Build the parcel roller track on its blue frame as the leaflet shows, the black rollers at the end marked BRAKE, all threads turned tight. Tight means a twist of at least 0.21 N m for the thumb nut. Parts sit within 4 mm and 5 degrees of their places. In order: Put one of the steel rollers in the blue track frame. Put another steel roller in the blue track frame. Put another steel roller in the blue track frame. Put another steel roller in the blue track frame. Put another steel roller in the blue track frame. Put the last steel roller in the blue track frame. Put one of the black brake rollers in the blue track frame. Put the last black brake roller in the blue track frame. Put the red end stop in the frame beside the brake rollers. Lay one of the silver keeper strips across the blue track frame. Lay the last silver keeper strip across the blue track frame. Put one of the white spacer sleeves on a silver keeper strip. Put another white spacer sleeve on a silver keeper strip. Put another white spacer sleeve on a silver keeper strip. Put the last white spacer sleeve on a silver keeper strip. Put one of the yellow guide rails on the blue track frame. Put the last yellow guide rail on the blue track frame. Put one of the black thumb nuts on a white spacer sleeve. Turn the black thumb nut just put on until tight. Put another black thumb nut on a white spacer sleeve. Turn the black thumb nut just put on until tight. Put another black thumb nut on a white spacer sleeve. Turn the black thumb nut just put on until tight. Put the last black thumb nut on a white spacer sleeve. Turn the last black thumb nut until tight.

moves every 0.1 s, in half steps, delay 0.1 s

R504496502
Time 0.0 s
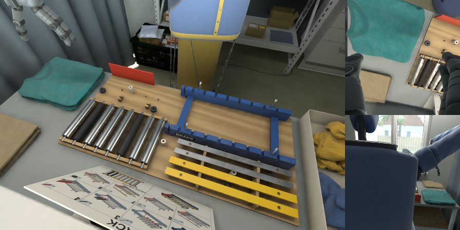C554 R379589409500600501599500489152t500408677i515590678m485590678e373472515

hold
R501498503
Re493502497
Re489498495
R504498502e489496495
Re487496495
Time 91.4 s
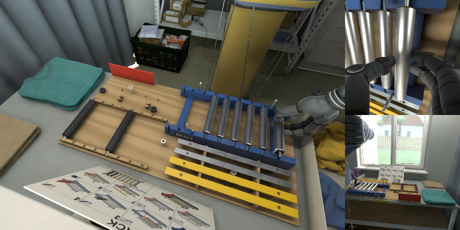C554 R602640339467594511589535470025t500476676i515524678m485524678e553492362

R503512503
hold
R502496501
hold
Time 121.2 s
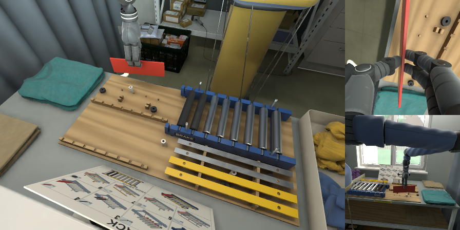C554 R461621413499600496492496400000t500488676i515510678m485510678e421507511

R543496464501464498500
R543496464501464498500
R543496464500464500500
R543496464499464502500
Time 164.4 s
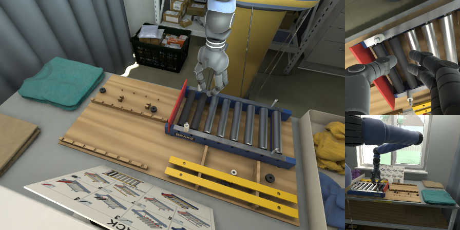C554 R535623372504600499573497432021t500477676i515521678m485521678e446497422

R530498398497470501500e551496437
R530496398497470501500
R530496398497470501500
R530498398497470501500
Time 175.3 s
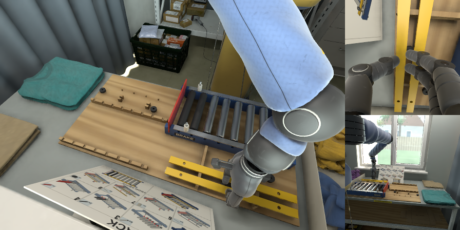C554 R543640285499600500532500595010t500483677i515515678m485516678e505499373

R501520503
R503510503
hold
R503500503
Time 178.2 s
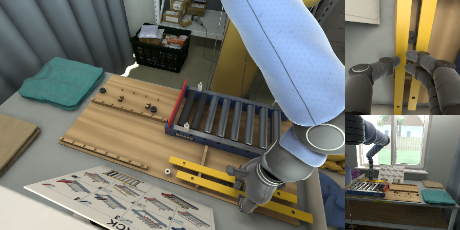C554 R552642282499600500532500595011t500483676i515516678m485517678e513502370

R501462503t500501500e504478500
R503466503
R504478502
hold
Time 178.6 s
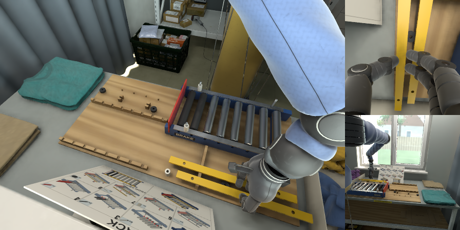C554 R552636282499600500532500595012t500482677i515516678m485516678e511497370

hold
hold
hold
hold
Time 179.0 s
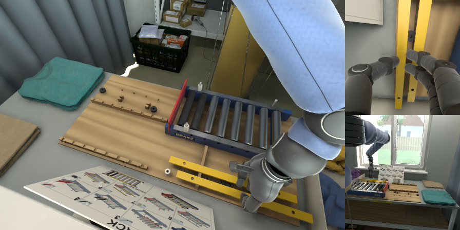C554 R552635282499600500532500595011t500482677i515516678m485516678e512497370

hold
R502496505
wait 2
R502498501
hold
R492498503500496500500t500495500i500505500m500506500
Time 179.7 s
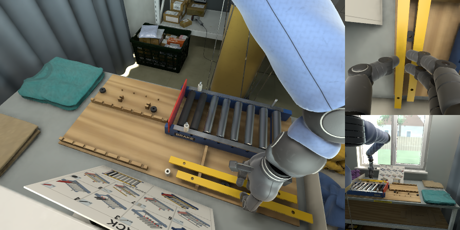C554 R552635282499600500532500595011t500482677i515516678m485516678e511497371

R476498510499488497500
R451498518498476495500
R426498525497462492500t500498500e425506533
R412498528496456490500e416510540
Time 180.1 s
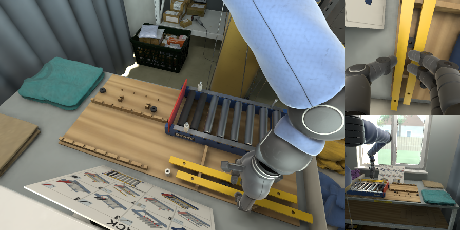C554 R544635285502600499519500598021t500478677i515521678m485521678e500495376

R408498528498454490500e422506541
R410496527498454490500e432512538
R411500530500454489500e439520537
R410498527500452489500e449524533
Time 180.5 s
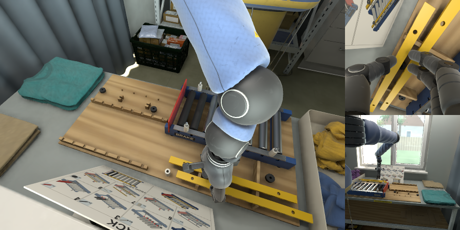C554 R523636291511599499483502599022t500477677i515521678m485522678e483496385

R410500529502452490500e461522525
R408496526502454490500e473522519
R414502529504454491500e488524508
R427500523503462493500e500526500
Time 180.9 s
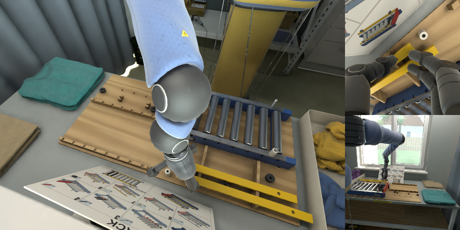C554 R503636297518598506449504586022t500477677i515521678m485522678e475499391

R450498516504472495500e508526491
R472498510503484499500
R491500507502494501500
R499490502500498500500
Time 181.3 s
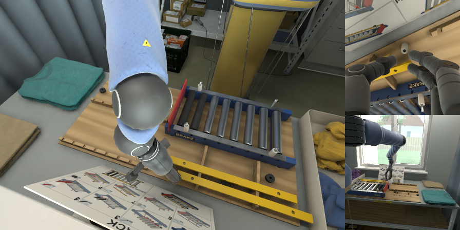C554 R493637300520597511435505576022t500477677i515521678m485522678e474501391

hold
R504498502
R502508501
R502528501
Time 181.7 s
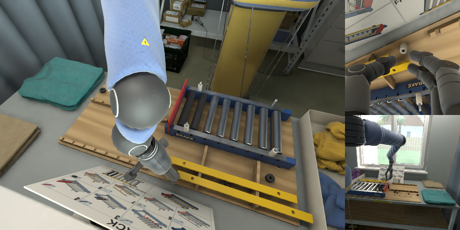C554 R492636301520597512434505575022t500477677i515521678m485522678e474501391

R504544502502500501500
R504554502
R502550501
R501538503
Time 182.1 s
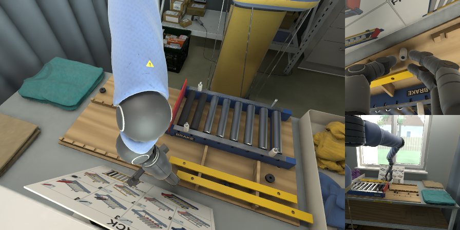C554 R493646300520597513434504575022t500477677i515521678m485522678e478508389

R503518503
R503504503
hold
R502496501
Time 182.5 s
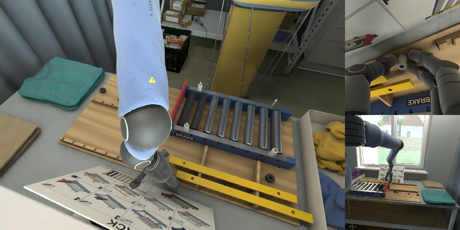C554 R492652301520597513434504575022t500477677i515521678m485522678e479512388

Rt500505500i500495500m500495500
hold
Rt500505500m500495500
Rt500505500i500495500m500495500
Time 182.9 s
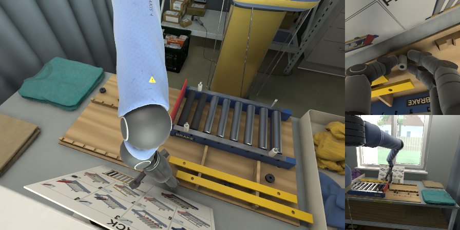C554 R492652300520597513434504575015t500480677i515518678m485518678e479512388

Rt500501500i500495500m500499500
Ri500495500
Ri500495500
Ri500495500
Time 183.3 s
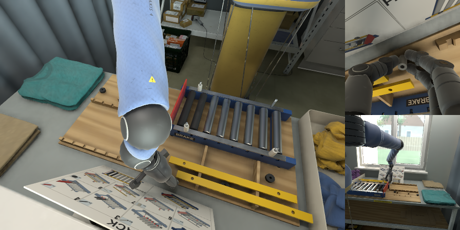C554 R492652300520597512434504575010t500482677i515512678m485517679e479512388

Ri500495500
Rt500504498i500499499m500496498
Rt500507497i500499498m500494498
Rt500509497i500498498m500493498
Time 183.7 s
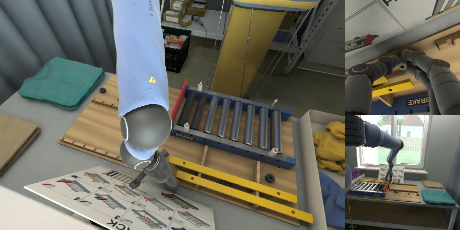C554 R492652300520597513434504575007t500483676i515508677m485517678e479512388

Rm500493498
Rt500506498m500492497
Rm500491497
Ri500499500
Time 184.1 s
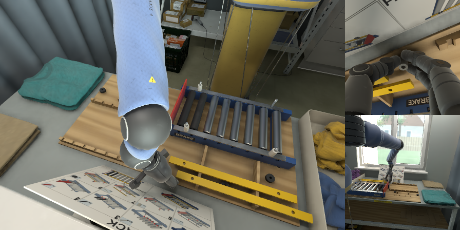C554 R492652300520597513434504575004t500485676i515506676m485517679e479512388

hold
R503484503
R503464503
R507438505
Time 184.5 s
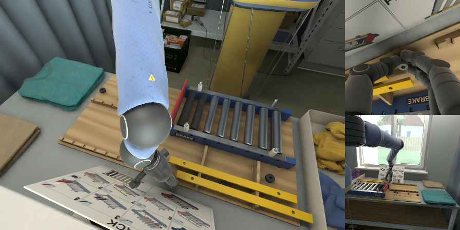C554 R492648300520597512434504575004t500485676i515505676m485517679e478509389

R516414509
R522398514
R533398520
R550414530
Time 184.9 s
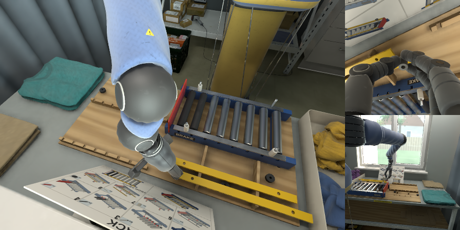C554 R497628303520597512434504575004t500485676i515505676m485517679e472495394

R568436540502502501500
R581462549502504501500
R589482553501504498500
R593496557501504498500
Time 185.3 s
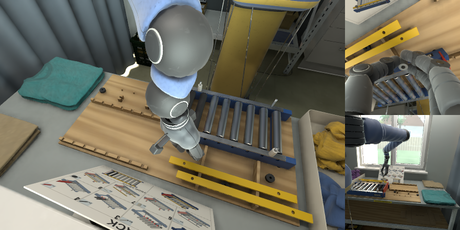C554 R511619311519597511436504577004t500485676i515505676m485517679e467489398

R593498557501504498500
R593498557501504498500e497504503
R593498557501504498500
R593496557501504498500m500490496
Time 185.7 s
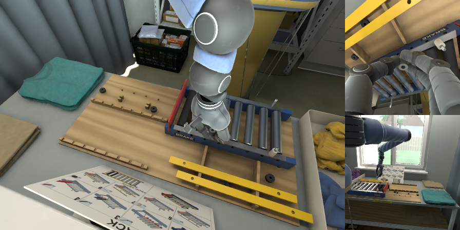C554 R532619324520597510438504579004t500485676i515505676m485517679e464490401

R593498557501504498500
R593498557501506498500
R591498556
R591496556501504498500
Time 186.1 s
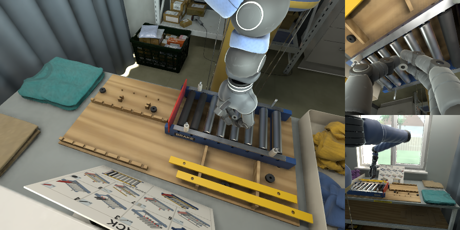C554 R552619336521597510442504581004t500485676i515505676m485517678e465492400

R593498557e525512478
R593498557500504500500e525510476
R594498555500506500500e528516475
R591498556e531520474
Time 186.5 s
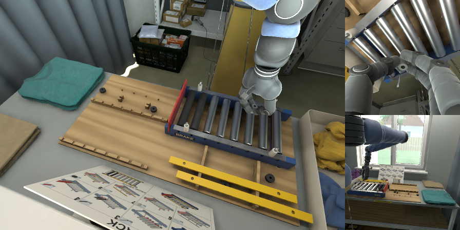C554 R575619350521597509445504583004t500485676i515505676m485517678e472495394

R591496556501504498500e531514472
R591496556501504498500e539514469
R591500556501504498500e542516468
R579500549500504500500
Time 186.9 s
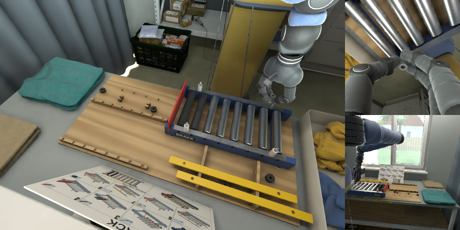C554 R593619360521597508447505585004t500485676i515505676m485517678e479496388

R557496535
R535498521501502498500
R515498511
hold
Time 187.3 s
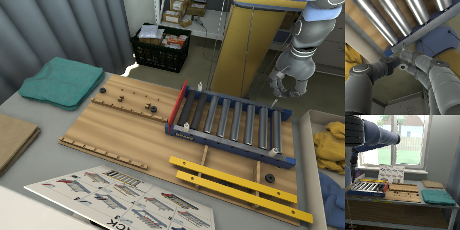C554 R603619367522597508449505586004t500485676i515505676m485517678e486499383

R502498501
hold
hold
hold
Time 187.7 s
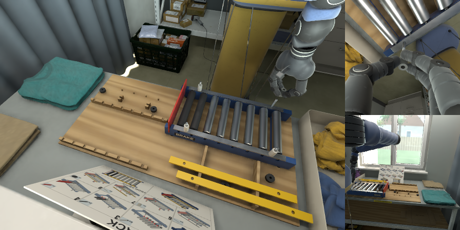C554 R603619367522597508449505586004t500485676i515505676m485517678e486499383

hold
R502500501
hold
R504498502
hold
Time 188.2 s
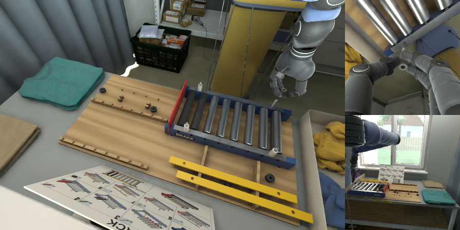C554 R603619367522597508449505586004t500485676i515505676m485517678e486499383

R502500501
R498510495504500502500
R493520491506500500500
R494522493
R499518497
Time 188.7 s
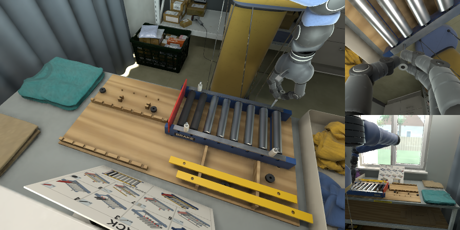C554 R602623365522597511449502586004t500485676i515505676m485517678e486502383

R502522501500500500500
R504528502
R504536502
R501540503
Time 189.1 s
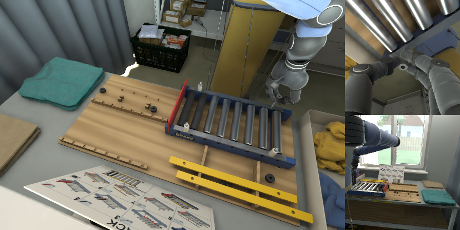C554 R602628365522597511449502586004t500485676i515505676m485517678e487505382

R501536503
R504526502e503514499
R504512502
hold
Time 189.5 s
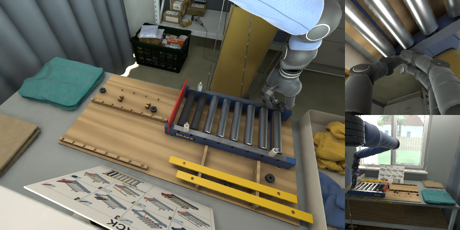C554 R602636365522597511449502586004t500485676i515505676m485517678e488510382

hold
Rt500504499m500492498
Rt500501500m500497499
Rt500499500i500501500m500501500
Rt500498500i500503500m500502500
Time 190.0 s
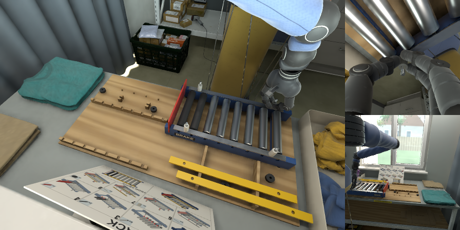C554 R602636365522597511449502586004t500484676i515505676m485517678e488510382

Rt500497500i500504500m500503500
Rt500496500i500505501m500504500
Rt500494500i500512501m500505500
Rt500496500i500511502m500501500
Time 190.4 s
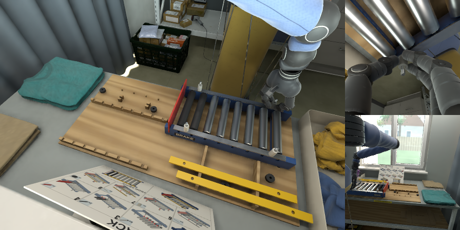C554 R602636365522597511449502586012t500480676i515510676m485521678e488510382

Ri500509501
Ri500505501
R502494501
R502478501
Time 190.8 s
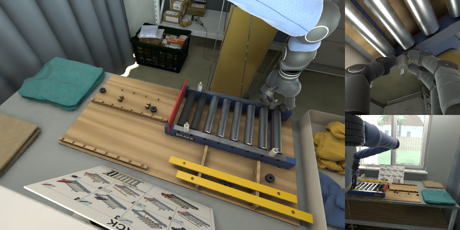C554 R602636365522597511449502586021t500477676i515520678m485522678e488510382

R499460497t500504500i500496500m500495500
R486454481499508502500t500505500i500495500m500494500
R470460459498516504500
R454480439498522506500t500502499i500498499m500497499
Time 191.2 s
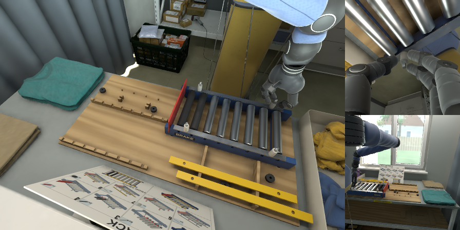C554 R600629363522597510451502587016t500480676i515518678m485519679e486506383

R444498426499526508500t500505499i500496499m500494498
R441506423498528510500t500501500i500499500m500499499e489492506
R441504423496528509500i500500501e489490506
R442504426496528509500t500498501m500502501e491496505
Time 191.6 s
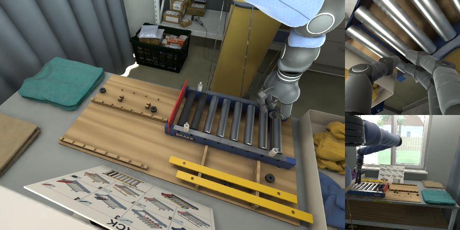C554 R588628347518598505468501595007t500485676i515514677m485514677e482503385

R442504426498528510500e500502500
R441504425499528508500e503498499
R441502423499528508500e506498496
R441502423498528510500
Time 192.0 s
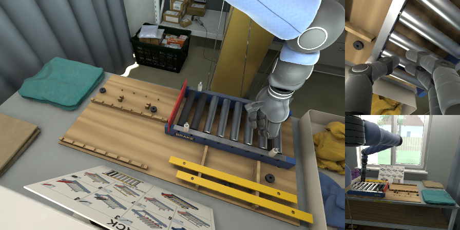C554 R574629330513599501489500599010t500483677i515516678m485516678e482502386

R443504424500528511500
R443504424500528511500
R443504424501528509500
R442504426501528509500
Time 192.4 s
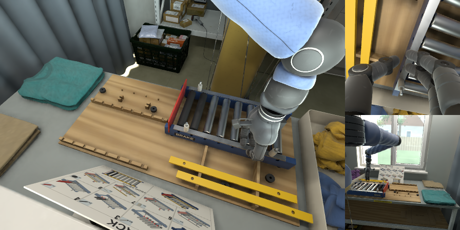C554 R558631310505600500514499599011t500483677i515516678m485516678e486503383

R447504430501526509500
R458504445499520508500e530508480
R474502465500512506500e527504483
R489498485498506504500e515504491
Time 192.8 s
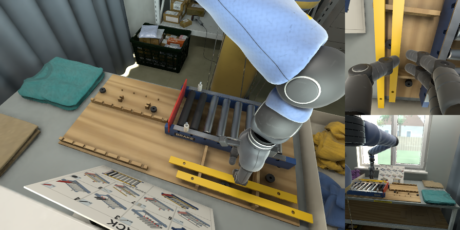C554 R547632296500600501531499595011t500483677i515516678m485516678e492504379

hold
hold
hold
R504516502500500500500
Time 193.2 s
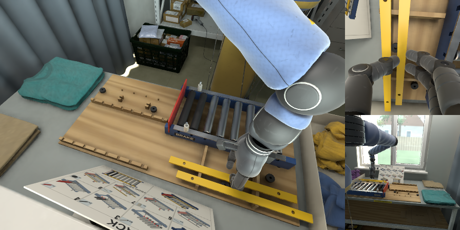C554 R546632295500600500532500595011t500483677i515516678m485516678e492504379

R504534502
R504536502
R502530501500500500500
R501526503
